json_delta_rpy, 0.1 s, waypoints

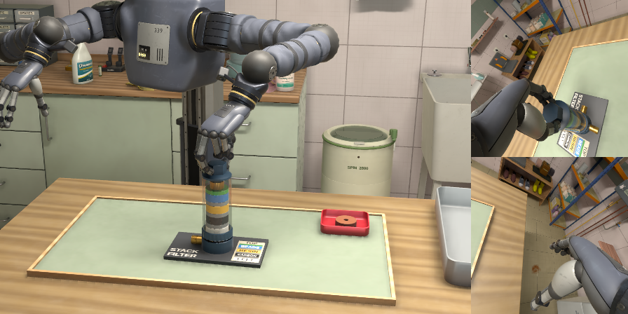R 594 7 241, 0 0 -100, 100 0 0, 96, tips 15 -12 123, 21 106 124, 4 106 125, -13 107 122, -28 104 102. L 529 539 210, 0 1 -100, -96 27 0, 30, tips 15 -23 124, 24 -69 126, 7 -69 125, -10 -42 56, -22 -42 51. Base. Camera 1604 1353 693, -77 -55 -33, -58 81 0

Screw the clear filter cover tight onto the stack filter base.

{"right": {"position": {"x": -0.9, "y": 0.3, "z": -0.2}}, "left": {"position": {"x": -2.2, "y": 0.1, "z": 0.2}, "rotation": {"roll": -0.6, "pitch": 0.2, "yaw": -21.8}, "grip": 0.17, "thumb": {"thumb_x": 0.3, "thumb_y": -19.8, "thumb_z": -5.1}, "index": {"index_x": -1.7, "index_y": 12.3, "index_z": -3.6}, "middle": {"middle_x": -0.7, "middle_y": 11.5, "middle_z": -4.1}, "ring": {"ring_x": 0.2, "ring_y": 0.1, "ring_z": 0.5}, "little": {"little_x": 0.4, "little_y": 0.0, "little_z": -0.2}}, "base": {"forward": 0.6, "left": 0.0, "turn_left": 0.0}}
